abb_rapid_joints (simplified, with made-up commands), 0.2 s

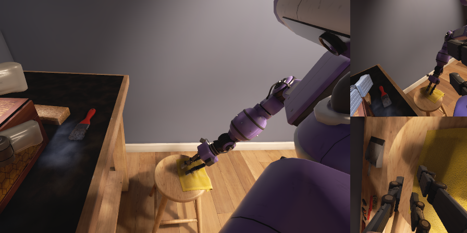R joints 49 79 -75 93 -124 -13 93, 480 -299 510, 50 51 -70, -49 -50 -72, 20. L joints 24 72 46 117 -33 69 -43, 449 235 1155, 21 -97 -11, -98 -21 1, 128. Torso joints 310. Camera 202 251 1251, 47 -67 -58, -78 -62 9
T_ROB_R: MoveAbsJ [48.8,78.5,-74.8,92.8,-124.5,-13.2,92.7], v10, fine, tool0;
T_ROB_R: g_MoveTo 20.1;
T_ROB_L: MoveAbsJ [23.8,71.8,45.8,117.1,-33.1,68.7,-43.5], v10, fine, tool0;
T_ROB_L: g_MoveTo 128.0;
Set_torso [309.6];

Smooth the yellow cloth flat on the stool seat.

T_ROB_R: MoveAbsJ [49.6,74.7,-77.2,87.3,-126.1,-17.6,93.8], v150, fine, tool0;
